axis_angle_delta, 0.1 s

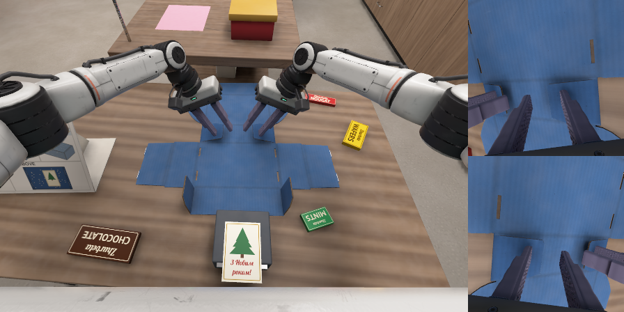R 603 -62 41, 1 42 -91, 1 91 42, 44. L 604 40 40, -1 -42 -91, 2 91 -42, 44. Base. Head 0 55. Camera 142 0 550, 57 0 -82, 0 -100 0

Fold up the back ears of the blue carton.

right position: 0.0 -1.2 1.7; rotation: -1.00 -0.01 -0.02 2.1; gripper: 4.4
left position: 0.0 1.2 1.7; rotation: 0.99 -0.12 0.01 2.1; gripper: 4.4
base: 0.0 0.0 0.0
